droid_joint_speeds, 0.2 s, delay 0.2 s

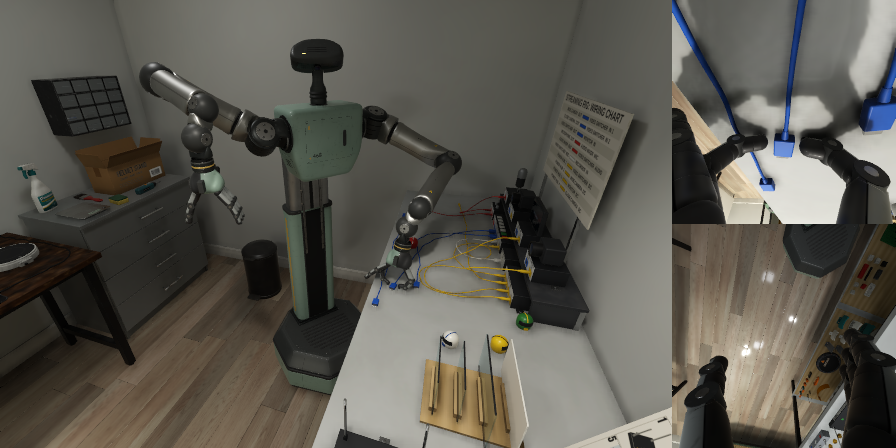R joints 32 130 -27 136 -72 30 56, 268 -469 346, 0 0 -100, 42 91 0, 126, tips 0 -75 145, 23 74 147, 0 74 147, -23 74 147. L joints 65 34 -96 100 -56 -21 -4, 466 70 1, 10 -26 -96, 88 48 -4, 31, tips 0 25 127, 23 -102 129, 0 -24 130, -23 -102 129. Torso joints 800. Base. Camera 1191 -570 764, -77 43 -46, 49 87 -2

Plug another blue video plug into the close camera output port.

[0.01, 0.00, 0.00, 0.00, 0.00, 0.00, 0.00, 0.00, 0.000, 0.000, 0.000, 0.000, 0.000, 0.000, 0.000, 0.000, 0.000, 0.000, 0.000, 0.000, 0.00, 0.00, 0.00, 0.01, 0.00, 0.00, 0.00, 0.92, 0.000, -0.054, -0.024, 0.000, 0.017, 0.016, 0.000, 0.085, -0.040, 0.000, 0.015, 0.010, -0.001, 0.000, 0.000, 0.00]
